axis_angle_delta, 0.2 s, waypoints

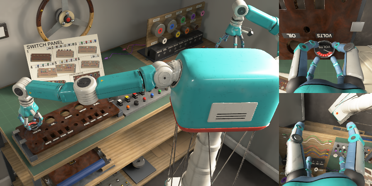R 386 -160 334, 0 0 -100, 0 100 0, 126, tips 0 -73 123, 72 0 123, 0 72 123, -72 0 123. L 69 862 91, -1 0 -100, -99 17 1, 51, tips 0 31 123, 32 0 124, 0 -33 124, -30 0 123. Base. Camera -996 509 1111, 78 -11 -62, -9 -99 6

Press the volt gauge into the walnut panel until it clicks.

right position: 0.0 0.0 0.0
left position: 0.7 -1.2 0.9; rotation: -0.87 0.34 -0.36 0.2; gripper: 7.3; thumb: 0.0 0.9 0.0; index: 1.1 0.0 -0.1; middle: 0.0 -1.3 -0.1; ring: -0.9 0.0 0.0
base: 0.0 0.0 0.0
